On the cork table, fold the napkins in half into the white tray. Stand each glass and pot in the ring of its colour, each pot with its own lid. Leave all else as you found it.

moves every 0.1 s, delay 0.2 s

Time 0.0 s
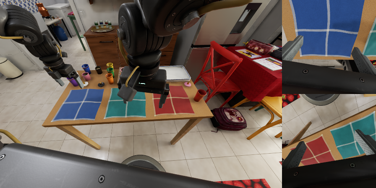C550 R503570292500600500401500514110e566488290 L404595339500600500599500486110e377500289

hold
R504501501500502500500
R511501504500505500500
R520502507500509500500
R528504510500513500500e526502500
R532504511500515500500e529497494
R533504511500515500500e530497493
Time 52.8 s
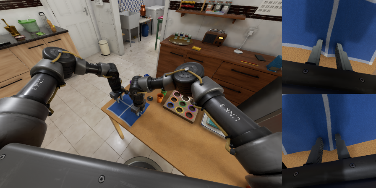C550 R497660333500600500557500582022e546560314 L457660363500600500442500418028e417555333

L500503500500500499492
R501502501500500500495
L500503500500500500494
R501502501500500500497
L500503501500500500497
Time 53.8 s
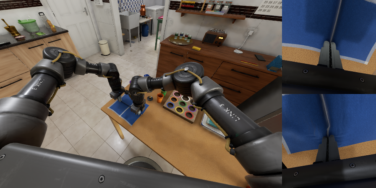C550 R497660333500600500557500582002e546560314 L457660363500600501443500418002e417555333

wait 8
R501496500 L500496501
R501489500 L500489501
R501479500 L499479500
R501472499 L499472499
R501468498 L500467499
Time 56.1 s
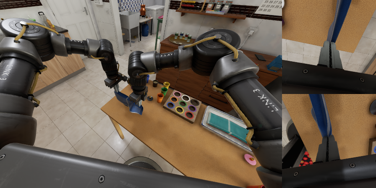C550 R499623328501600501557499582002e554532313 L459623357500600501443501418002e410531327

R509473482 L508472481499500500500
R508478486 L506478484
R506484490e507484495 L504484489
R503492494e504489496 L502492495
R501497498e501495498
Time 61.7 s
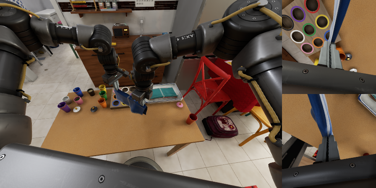C550 R503610320500600500558499582002e560520310 L463610348501600500443501418002e409522325

R500500500
hold
L500500500
R507500502501498500500 L505500499501498500500e505496500
R515501506501495500500 L512501499501495500500e511493501
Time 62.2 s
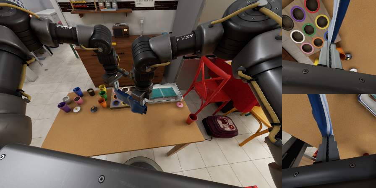C550 R503610320500600500558499582002e560520310 L463610348500600500443501418002e409522325

R525503511502492499500 L521502498502492499500e517492502
R532504516503489499500 L528504498503489499500e521498505
R536504518504488499500 L531504497504488499500
R537504519504487499500 L532504497504487499500
R537504518504487499500 L531504497504487499500
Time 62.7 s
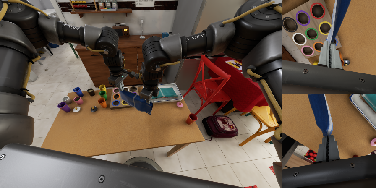C550 R516612326501600505545495589002e570519310 L473612348501600505456505410002e418520327

R537504518504487499500 L531504497504487499500
R536504518504488499500 L531504497504488499500
R536504519504488499500 L531504497504488498500
R537504519504487499500 L531504497504487498500
R537504518504487499500 L530504498503487499500e533502501
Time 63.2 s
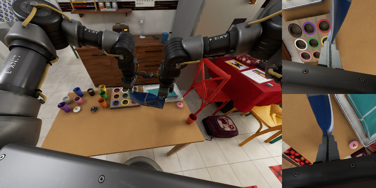C550 R535614336501599512523488597002e586519308 L489614346501599512477512403002e433523330

R536504518504487499500 L531505497503487499500e535503500
R536504518504487499500 L531504497504487499500e534504499
R536503518504487499500 L530504497504487499500e536498495
R536503518504488499500 L529503497504488499500e537493492
R531503515503490498500 L525503497503490499500e531496493
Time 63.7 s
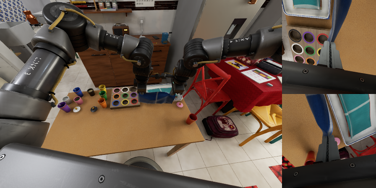C550 R553616346499598519500481598002e601521304 L505616345499598519501519402002e450524329

R523502511503492499500 L519502498503492499500
R512501506502495499500 L510502499
R504500503 L502501500500498500500
hold
L497500500500500500500
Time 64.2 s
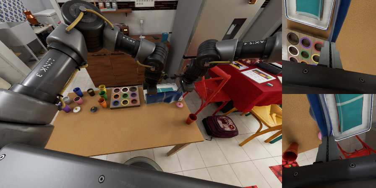C550 R563618351497597522488478597002e608522301 L514618345498597522513522403002e461524327

hold
hold
hold
hold
hold
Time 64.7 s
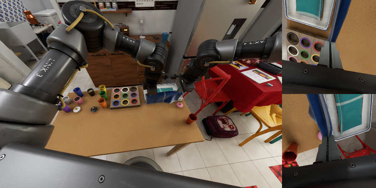C550 R563618351497597522488477597002e608522301 L514618345498597522513522403002e460524327

hold
hold
hold
hold
hold
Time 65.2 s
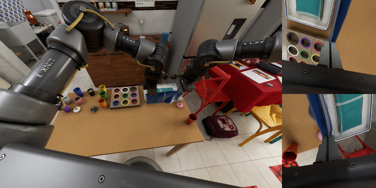C550 R563618351497597522488477597002e608522301 L514618345498597522513522403002e461524327

hold
hold
hold
hold
R502500507501500500500 L500500506501500501500
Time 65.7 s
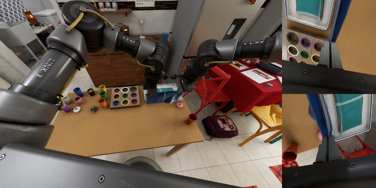C550 R563618351497597522488477597002e608522301 L514618345498597522513522403002e461524327

R504500515502500500500 L502500515502500501500
R506501524503500500500 L504501525503500501500
R508502531504500500500 L506502531504501501500
R508502534504500500500 L506502534504501501500
R508501534505500500500 L506501536505500501500
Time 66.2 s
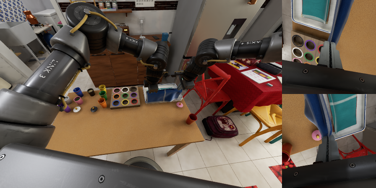C550 R565618360497597526487474596002e607524302 L516618353497597526513526404002e464525327

R508500535505500500500 L506501536505500501500
R508501535505501501500e490506506 L506501535505500501500
R506502534505501501500e488507507 L505502535505500501500
R504502533506500500500e488510508 L503503535505500501500
R502503530505500500500 L500503531505500501500
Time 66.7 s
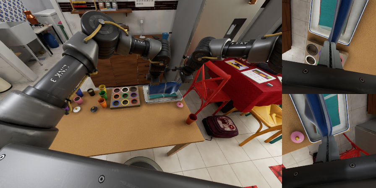C550 R569618378496594533488467594002e602528306 L520619371496594533513534407002e471530326

R501504528505500500500 L499504528505501500500
R499504527505500500500 L498504528505501500500
R498504526505500500500 L496504527504500501500
R497504526504500500500 L496505527504500501500
R498504525504500501500 L496505526505500501500e508518500
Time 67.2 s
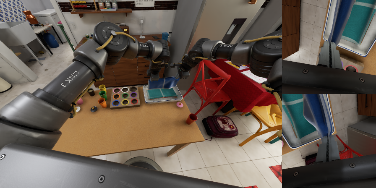C550 R569620393495591541488459590002e595535310 L520621386495591540512541409002e476536325

R498503521504500500500 L496504522e506518500
R498503515503500500500 L497502516503500501500e504515500
R499501508 L498501508
L499500502501500500500
hold
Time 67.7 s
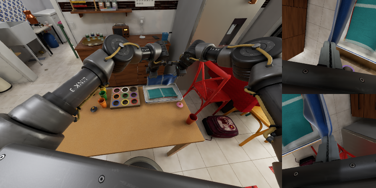C550 R568622402494589545488455588002e588541313 L519622396494589545512545412002e479544325

R501499500
hold
hold
L499500500
hold
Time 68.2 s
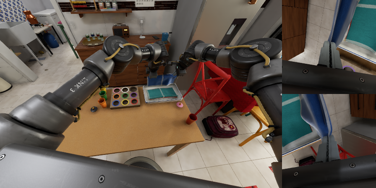C550 R568622402494589545488455588002e588541313 L519622396495589545512546412002e479544325

hold
hold
hold
hold
hold
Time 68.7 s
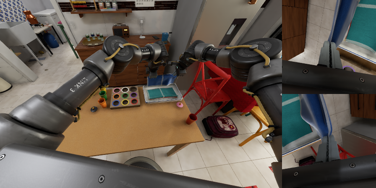C550 R568622402494589545488455588002e588541313 L519622396495589545512546412002e479544325

hold
hold
hold
hold
hold
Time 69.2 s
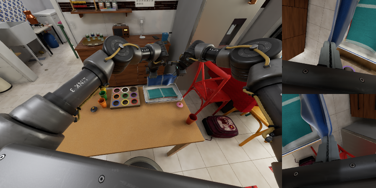C550 R568622402494589545488455588002e588541313 L519622396495589545512546412002e479544325

hold
hold
hold
hold
hold
hold
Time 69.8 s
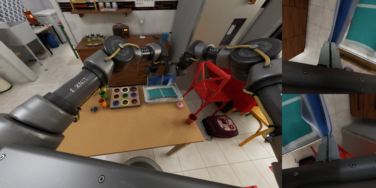C550 R568622402494589545488455588002e588541313 L519622396495589545512546412002e479544325

R500503500 L500503500
R500507500 L500507500
R500512500 L499512500
R501514500 L499514499
R501515497501500500500 L500516497
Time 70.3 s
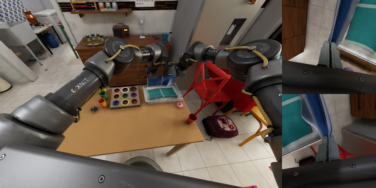C550 R568625402494589545489455588002e588543313 L519625396495589545512546412002e479546325

R501515494 L500515494501500500500
R502512488502500500500 L501513487502500501500
R502510483503500500500 L502510482503500501500e490504505
R503508480504500500500 L502508480503500500500e491502505
R503509479503500501500 L502509480503500500500e493503504
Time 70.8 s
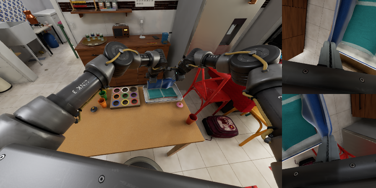C550 R569632398494588547488452587002e594545312 L520633391494588547512548413002e477549326

R502511480503500501500e526508491 L502511481503500501500e496503501
R502511482503500500500e523511492 L502512482503500501500
R502513483503500500500e518508493 L502513483503500500500
R502514483503500500500e515507494 L502514483503500500500
R502513484503500500500 L501514484
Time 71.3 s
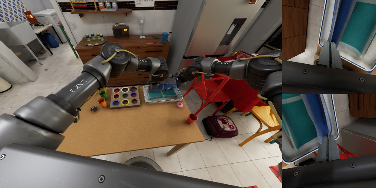C550 R570638388494585552489448584002e606548308 L521638382494585552511553416002e474551328

R502514484503500500500 L501515484502499501500
R502514486503500501500 L501514486503499501500
R502515487 L502514486503500501500
R502514487502500500500 L501513487503500500500
R502513487503500500500 L501513487503500500500
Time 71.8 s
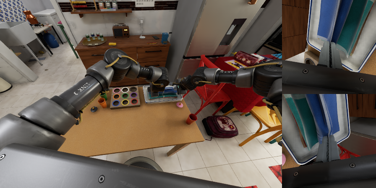C550 R571646380493582556489443582002e612552305 L522646374493582556511557418002e476556327

R501511488503500500500 L501511488
R501508489503500500500 L501509489502500501500
R502507489 L501507489502500501500
R501507490502500501500 L501507489502500501500
R501506492 L501506492502500500500
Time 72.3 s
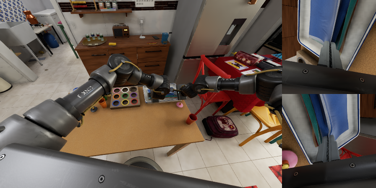C550 R572651374493580560490440579002e616556302 L523651368493580560511560421002e478560326

R501505494501500500500 L500505494
hold
hold
hold
hold
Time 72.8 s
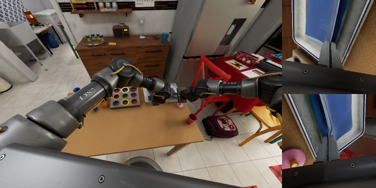C550 R572653372492579561490439578002e618558301 L523653366493579561511561422002e479562325

R501500497498500500500 L500500497497500500500
R501501495495500499500 L500501495494500500500
R501501495493500499500 L500501494493500499500
R500501495492501499500 L500501494493500499500
R501501495492501499500 L501501494493500499500
R501500495493500498500 L501500495493500499500
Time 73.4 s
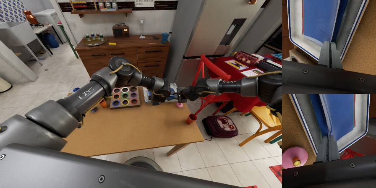C550 R572654370493583555489445583002e617556302 L523654364494583555511555417002e477561326

R501500496496500499500 L500500497
R500500498 L499500499498500500500
hold
hold
R500500500500500500512 L500500500500500500512
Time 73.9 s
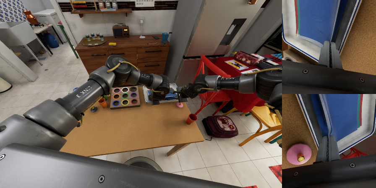C550 R573654368494587548489451587002e615555303 L523654362495588548512548413002e476561327

hold
hold
hold
hold
hold
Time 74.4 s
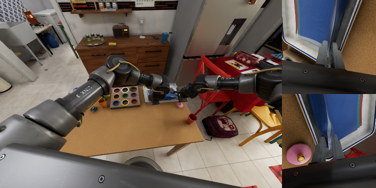C550 R573654368494587548489451587014e615555303 L523654362495588548512548413014e476561327

R500499499 L500499499
R500496498 L500496498
R500493496 L500493496
R500489494 L501489494
R501486493 L501486492e502487500
R501483491 L501483491
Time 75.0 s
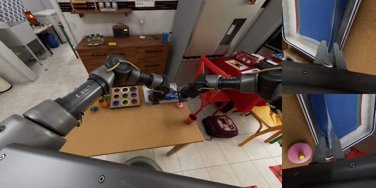C550 R573652367494587548489451587014e616553302 L524652361495588548512548413014e476559327

R501482489 L501482490500500501500
R501479489 L501480489
R501481490 L501481489e504482498
R501487494 L500488493e504485498
Le502494499
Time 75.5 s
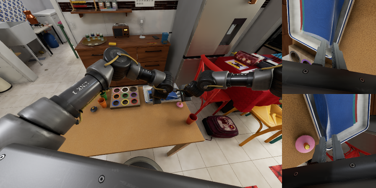C550 R573642362494587549489451587014e620545299 L524642356494588548511548413014e477550327

hold
L500500501
hold
hold
hold
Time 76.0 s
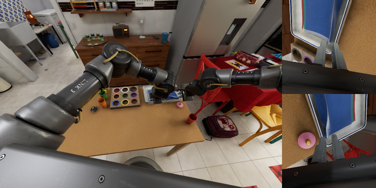C550 R573640361494587548489451587014e621544299 L524640355494588548511548413014e477549326

R500500499 L500500499
hold
hold
hold
R501496495498502500540 L492496499499497499540e494492502
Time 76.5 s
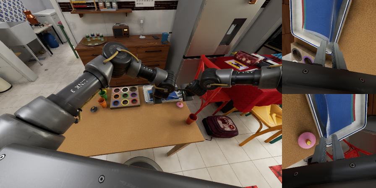C550 R574640361494587548489451587014e621544299 L524640355494588548511548413014e477549326

R502492491496505501540 L483492500497494498540e488483504
R503487486494509502540 L472487500495491497540e478477507
R505484482493512502540 L464485499493489496540e470473508
R506483479492513502528 L460483499492488496532e462475509
R506484478491513502500 L459484499492487496500e459482509
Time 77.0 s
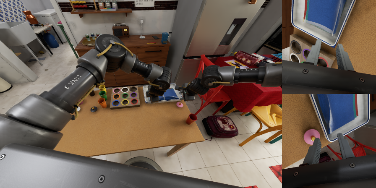C550 R575636356497591542500458591053e621540298 L514636354493591542523542412048e469540329

R506486476491512502500 L459487499492487496500e455489509
R506489475492512502500 L459489498492488496500e454491507
R506492477493511502500 L456492498493489497500e453493505
R505494481493510502500 L455493498494490497500e453493502
R504496483494509501500 L454496497495491497500
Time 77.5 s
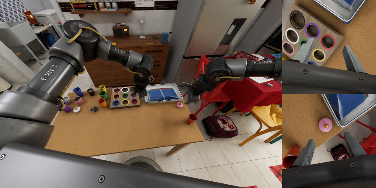C550 R578629344501596529522471593066e623533295 L493630353492596527545528415066e446534332

R504497483494508501500 L454498497495492497500
R504497482494508501500 L453500497495491498500
R504498482494509502500e503494496 L454500497494491498500
R505498481494509502500 L455500496494491497500
R505498480494509502500 L455499496495492497500
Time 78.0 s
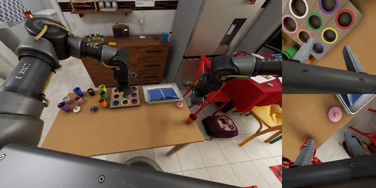C550 R581627335503598518537482591066e625531293 L469628352493598517559518421066e420533331

R504498479494508501500 L454500496495491497500
R504498480494508501500 L454500497495491498500e458500484
R504499480494509502500 L454500497495491498500e459500482
R504499481494509502500 L455499497495492497500e460502480
R504499482494509502500 L456502496494491497500e462506480
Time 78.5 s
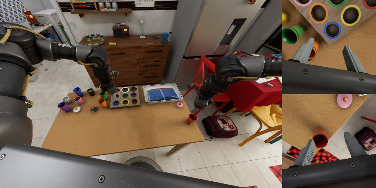C550 R583627324502600508551493585066e628529290 L445628350497600507572507431066e397534323

R504500484494509501500 L459506497495491498500e468507482
R503503487496506501500 L471514498497494499500
R502505491 L485520499
R502505496 L495520500
R501504499 L499515500
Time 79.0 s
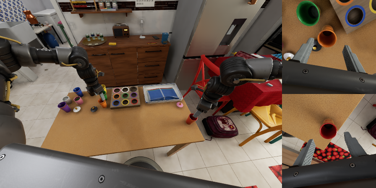C550 R585627317500600500561500579066e631530288 L428633348500600500579500439066e383539316

R500503500 L500509500
hold
L500500500
hold
hold
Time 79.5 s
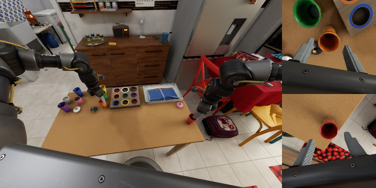C550 R585629317500600500561500579066e631531288 L428638348500600500579500439066e383541316

hold
hold
L500500500
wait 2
L500504501
L500509501
L500515500
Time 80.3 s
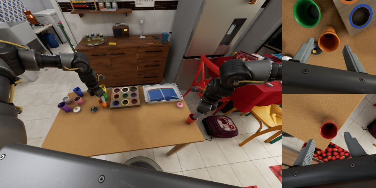C550 R585629317500600500561500579066e631531288 L428638348500600500579500439066e383542316

L500519500
L500517500499501499500
L500512500
L501506501500500500500
hold
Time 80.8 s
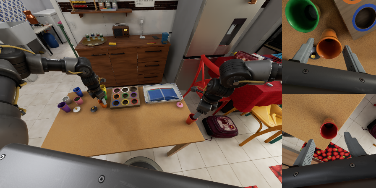C550 R585629317500600500561500579066e631531288 L428646348500600499579499439066e384547318

hold
hold
L499499500500500500494
hold
L500500500500500500494
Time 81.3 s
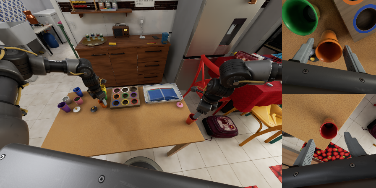C550 R585629317500600500561500579066e631531288 L428647349500600499579500439061e385547318

hold
L500500499500500500494
hold
L500500500500500500494
hold
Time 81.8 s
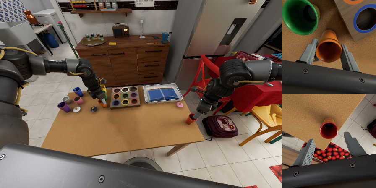C550 R585629317500600500561500579066e631531288 L428647349500600499579500439050e385547318

L500500500500500500494
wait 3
L500493500
L500486500
L501477500
L500471499
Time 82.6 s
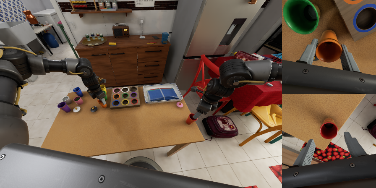C550 R585629317500600500561500579066e631531288 L428644349500600500579500439050e384546317

L500467500
L500467500
L501468501
L504470504
L514478512
